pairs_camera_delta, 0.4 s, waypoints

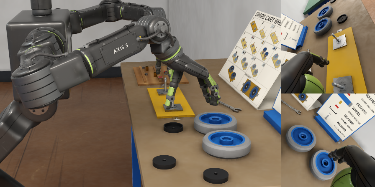R 124 21 1161, 2 95 30, 94 -12 32, 96, tips 15 -12 123, 21 106 124, 4 106 125, -13 107 122, -28 104 102. L 91 -68 1631, 2 96 29, -46 -25 85, 96, tips 16 11 123, 24 -102 125, 6 -105 126, -10 -40 66, -22 -39 60. Base. Camera 508, -2 -95 -31

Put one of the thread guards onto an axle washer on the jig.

R: position x=+0 y=+0 z=+0 | L: position x=+7 y=-33 z=+5 rotation rx=+0.0 ry=-2.1 rz=-0.6 grip=-21 thumb thumb_x=-1 thumb_y=-14 thumb_z=+1 index index_x=+0 index_y=+10 index_z=+0 middle middle_x=+0 middle_y=+12 middle_z=+0 ring ring_x=+0 ring_y=+0 ring_z=-1 little little_x=+0 little_y=+0 little_z=-1 | base forward=+0 left=+0 turn_left=+0.0
